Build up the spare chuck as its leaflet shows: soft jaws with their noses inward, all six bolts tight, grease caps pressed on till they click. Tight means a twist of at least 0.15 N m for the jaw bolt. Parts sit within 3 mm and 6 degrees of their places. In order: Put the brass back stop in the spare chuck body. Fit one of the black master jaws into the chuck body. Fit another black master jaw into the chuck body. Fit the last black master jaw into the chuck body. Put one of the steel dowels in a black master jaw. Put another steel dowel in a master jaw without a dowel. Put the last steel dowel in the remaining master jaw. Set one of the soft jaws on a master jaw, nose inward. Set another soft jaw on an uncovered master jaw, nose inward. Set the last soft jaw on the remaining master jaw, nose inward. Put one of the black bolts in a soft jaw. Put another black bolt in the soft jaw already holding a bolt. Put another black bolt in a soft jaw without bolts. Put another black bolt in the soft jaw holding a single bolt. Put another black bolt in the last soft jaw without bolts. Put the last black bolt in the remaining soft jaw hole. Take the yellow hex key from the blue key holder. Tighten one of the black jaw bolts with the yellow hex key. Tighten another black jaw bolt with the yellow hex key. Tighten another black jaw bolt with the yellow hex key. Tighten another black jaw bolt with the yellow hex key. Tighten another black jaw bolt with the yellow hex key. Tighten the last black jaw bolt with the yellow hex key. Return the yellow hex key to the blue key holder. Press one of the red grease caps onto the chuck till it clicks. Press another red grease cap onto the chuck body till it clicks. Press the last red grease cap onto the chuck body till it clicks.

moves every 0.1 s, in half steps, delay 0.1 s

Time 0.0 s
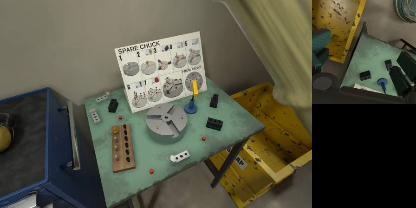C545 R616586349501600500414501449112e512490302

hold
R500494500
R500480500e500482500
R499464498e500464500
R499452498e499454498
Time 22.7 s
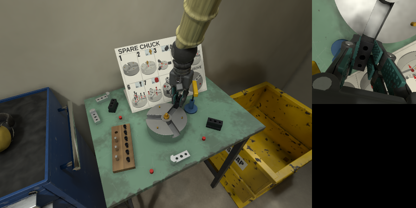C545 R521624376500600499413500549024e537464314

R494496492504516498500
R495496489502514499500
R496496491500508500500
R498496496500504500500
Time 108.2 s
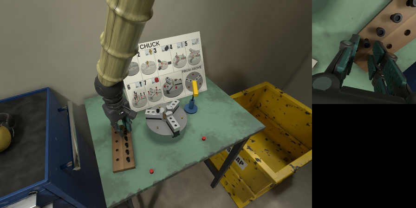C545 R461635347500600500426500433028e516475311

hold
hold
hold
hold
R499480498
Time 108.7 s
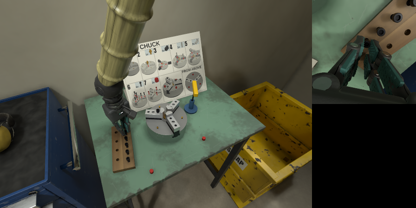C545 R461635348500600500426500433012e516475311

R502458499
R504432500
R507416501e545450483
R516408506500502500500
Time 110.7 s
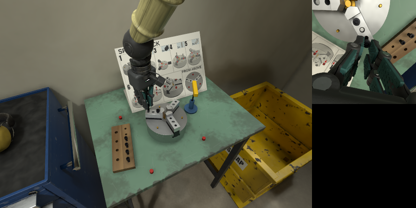C545 R486609359500600500423501436012e543457310

R500512500
R499512498
R499510498
R499510498
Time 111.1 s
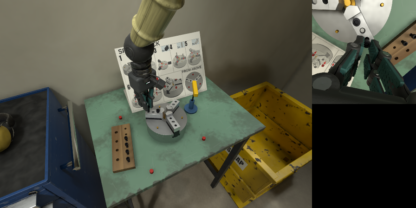C545 R486612360500600501423501436012e541458310

R500510500
R500512500
R500512500
R499510498
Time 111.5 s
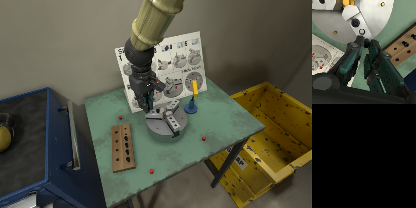C545 R486615359500600501423501436012e540459312

R499510498
hold
R500500500
hold
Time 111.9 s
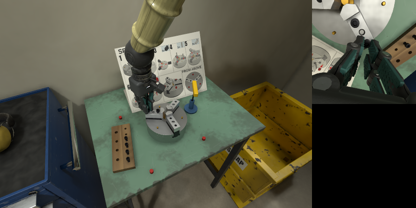C545 R486616360500600501423501436012e539460312

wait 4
R501500497500500500510
R501500497500500500507
hold
R500498500
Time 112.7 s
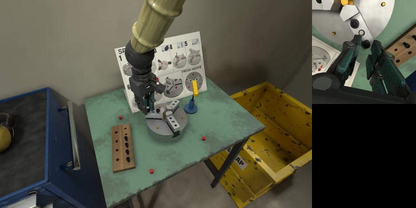C545 R486616359500600501423501436021e540460312

R500496500
R499482498500504500500
R495464494500510500500
R471466472500530500500
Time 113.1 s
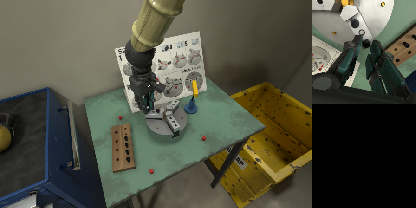C545 R486615359500600501422501437019e540459311

R444484447500554500509
R431512437498572501500
R433534441498580501500
R449560453498582501500
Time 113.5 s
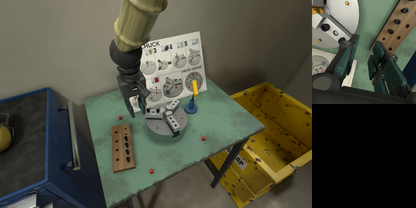C545 R476611350500600501405501469028e528457299

R462576465498578501500e423548487
R475572479499560503500e454546515
R489558492499538503500e475534523
R501532497499518503500
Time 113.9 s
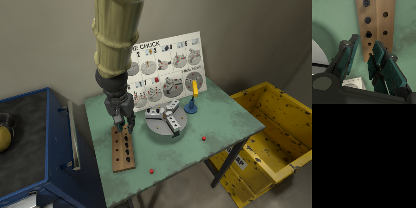C545 R467625342501600500403501523028e511466293

R502510499
hold
hold
R499516498
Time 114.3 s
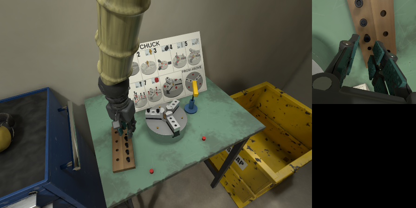C545 R467630342500600500405500531028e510468296

R499532498
R500528500
R498514501
R500504500
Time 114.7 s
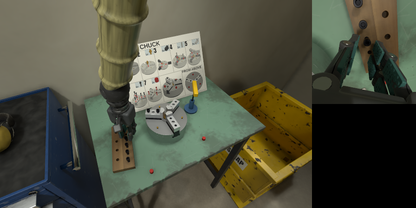C545 R467634342500600499405500531028e508471298

hold
R500500500500500500472
hold
hold
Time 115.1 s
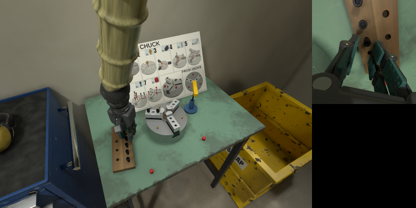C545 R467635342500600499405500531028e508472298

hold
hold
hold
R502478499
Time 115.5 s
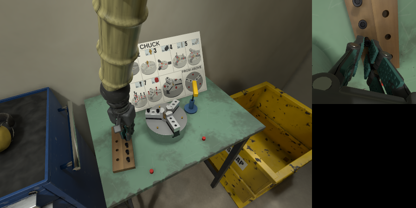C545 R467635342500600499405500531012e508472298

R502454499
R511428504500504500500
R525414510499508498500
R543410522499510498500
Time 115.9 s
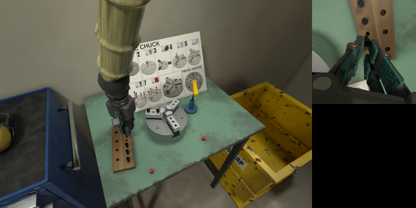C545 R468624342500600500406500533012e511466294

R558416530500512500500
R572428535500514500500
R579440541499514498500
R584450542499514498500
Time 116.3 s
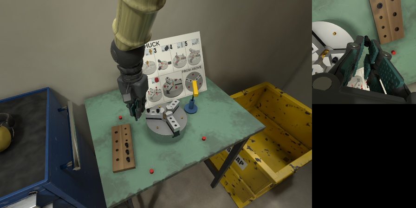C545 R482607349500600500409500542012e524454290

R586456546499514498500
R590464546499514498500e561478511
R593478547500514500500
R587508545502514499500
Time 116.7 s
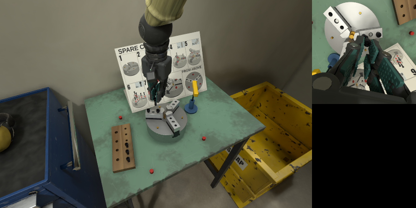C545 R501598359500600499414500551012e537448291

R573538539501512497500
R544554524501508497500
R516554510
R503532501
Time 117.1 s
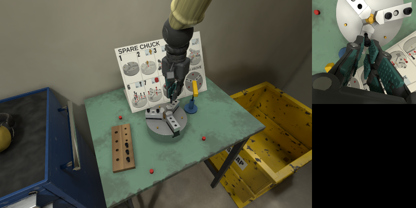C545 R514606366500600499418501557012e544450300

R499510498500500500500
hold
R500500500
hold
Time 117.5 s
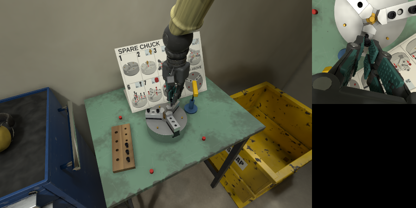C545 R514608366500600499418501557012e542452302

hold
hold
R499500498
hold
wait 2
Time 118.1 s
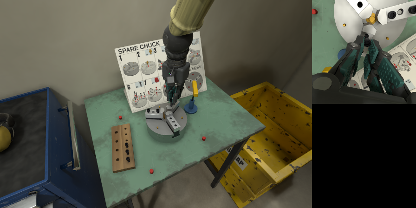C545 R514609366500600499418501557012e542452302

R499500498501500502500
R499504498504500503500
R499508498504500505500
R499510498
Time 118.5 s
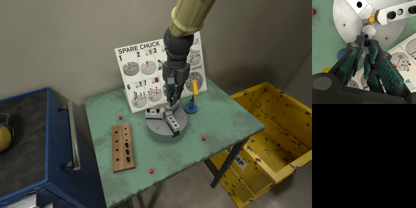C545 R514609366499600501418499557012e543452302

R500510500
R500512500
R499512498
R499510498
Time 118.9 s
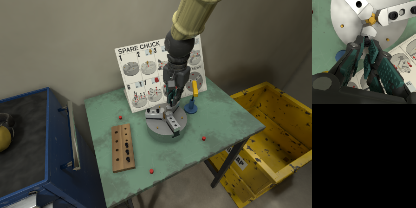C545 R514612366498600501418497557012e543453304

R500510500
R500510500
R500510500
R499510498
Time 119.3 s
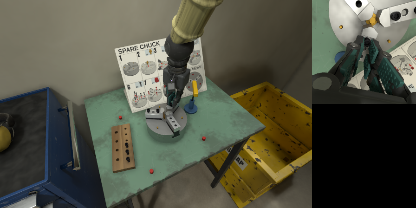C545 R514614366498600501418497557012e542454306

R499512498
R500510500
hold
R499500498
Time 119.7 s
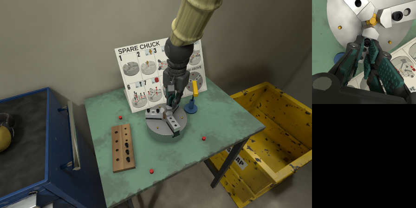C545 R514616366498600501418497557012e542455307

hold
hold
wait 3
R499500498500500500510
R499500498500500500507
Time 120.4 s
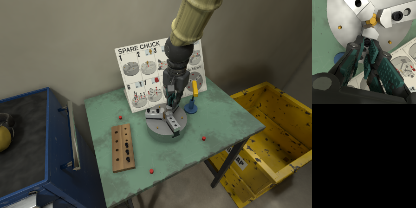C545 R514616366498600502418497557012e542455307

hold
R500498500
R500488500
R499470498
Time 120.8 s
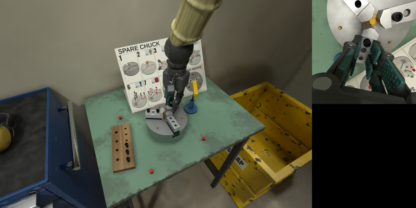C545 R514616366498600501418497557019e542455307

R482460486499498498500
R449464462499494498500
R421478444499490498509
R409494437499486498500
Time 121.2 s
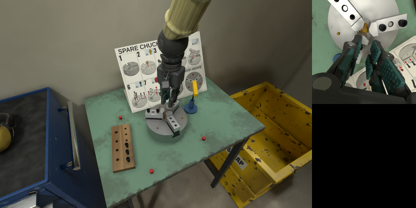C545 R507609360498600501416498555019e540451300

R409504437500484500500
R409510437498484501500
R409518439497484499500
R412528440499484498500
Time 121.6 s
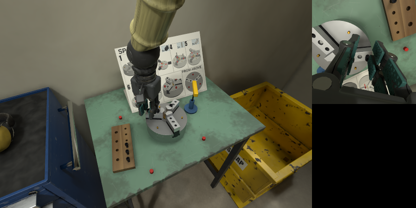C545 R487610347499600501411499545028e528452290

R417544441500484500500e453530500
R431564451498484501500e462540527
R449574466498488501500e461548534
R472570482498492501500e465546530
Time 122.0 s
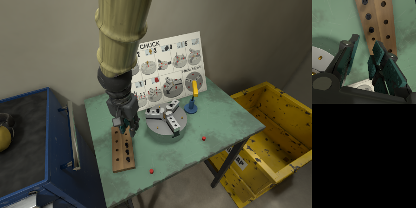C545 R470621335501600500406501534028e516459289

R487550491e477532522
R498522496
hold
hold
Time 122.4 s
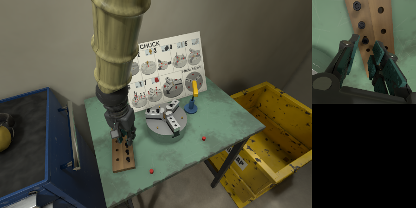C545 R468630333501600499405501531028e510466293

R500500500
R500508500500498500500
R500524500
R501530502
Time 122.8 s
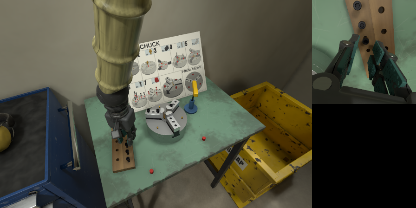C545 R468631333500600500405500531028e510466293

R500524500
R500510500
hold
hold
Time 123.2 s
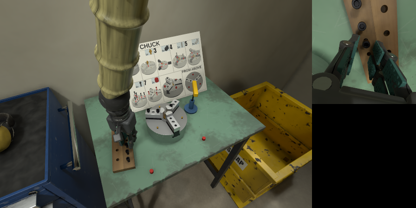C545 R468635334500600499405501531028e508470295

R500500500500500500472
hold
hold
hold
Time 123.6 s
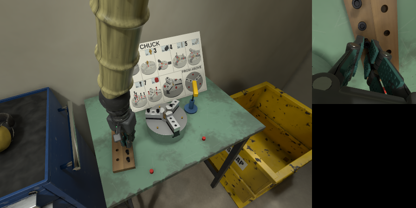C545 R468635334500600499405501531012e508470296

hold
hold
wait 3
R499480498
R502458499
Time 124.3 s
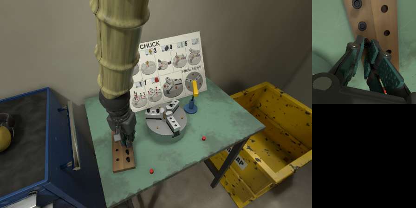C545 R468635334500600499405501531012e508470296

R509432505
R516416510
R529414524500502500500
R545422534
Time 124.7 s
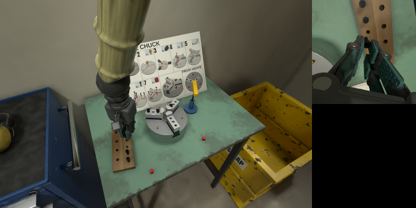C545 R470619335500600500405500531012e515461291

R557434546
R567448555499502498500
R572462559e563478526
R574472560
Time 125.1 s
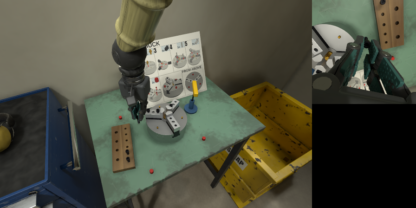C545 R483606346500600499405500532012e529452291

R577480561502502499500
R577484561
R578488563
R578496563
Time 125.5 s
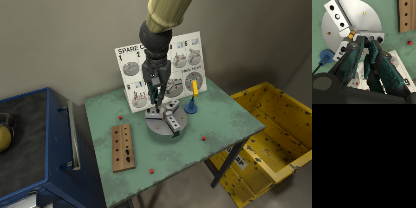C545 R500602359500600500406500533012e542449297

R577508561500502500500
R571518557
R549530539
R525536519501500497500
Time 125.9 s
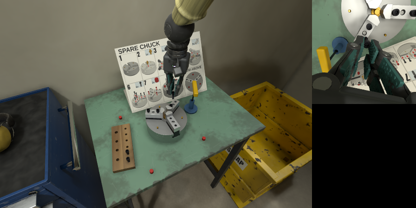C545 R516604372499600499406500534012e553451307

R505524506
R498508501
hold
R502498499
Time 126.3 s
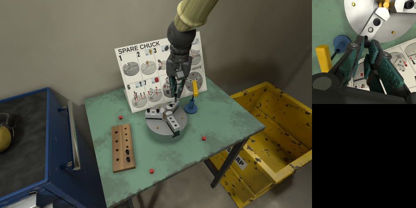C545 R518609373501600500406501534012e553454310

hold
hold
R499502498501500502500
R499506498502500504500
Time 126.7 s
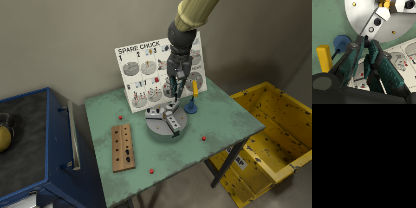C545 R518609373500600500406500534012e553453310

R500510500503500505500
R500512500
R500512500
R499510498
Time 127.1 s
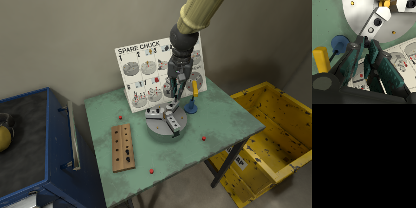C545 R518611373498600501406497534012e554454312

R499510498
R500510500
R500512500
R500512500
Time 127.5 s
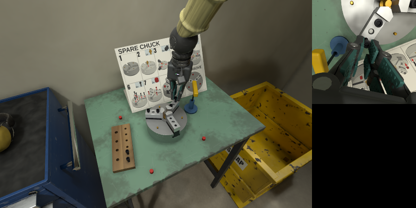C545 R518613373498600501406497534012e553455313

R499510498
R499510498e505506511
R500510500e505508511
R500508500e501506506
